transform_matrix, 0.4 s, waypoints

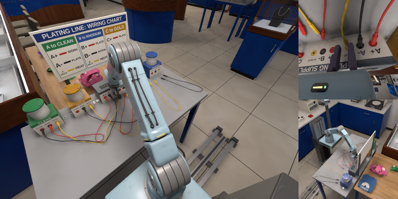R 666 -124 73, 26 0 -97, 0 100 0, 19. Base. Camera 1 133 715, 52 -45 -72, -65 -76 0
matrix: -0.966 0.002 0.258 0.666 0.003 1.000 0.002 -0.124 -0.258 0.003 -0.966 0.073; gripper: 0.019
base: 0.000 0.000 0.000

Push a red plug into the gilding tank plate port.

matrix: -0.962 0.092 0.258 0.594 0.090 0.996 -0.022 -0.257 -0.259 0.002 -0.966 0.095; gripper: 0.023
